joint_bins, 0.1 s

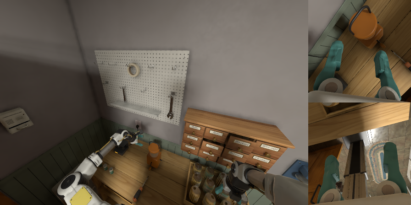R joints 2 10 2 126 -1 44 1, 385 -178 405, 0 0 -100, 0 -100 0, 72. L joints 93 100 95 99 100 -58 -69, 511 384 384, 58 -34 -74, -80 -42 -44, 51. Torso joints 972. Camera 25 41 1024, 80 38 -46, 43 -91 0

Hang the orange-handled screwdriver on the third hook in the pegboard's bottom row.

128 128 128 128 128 128 128 255 126 128 124 127 129 120 110 179 128
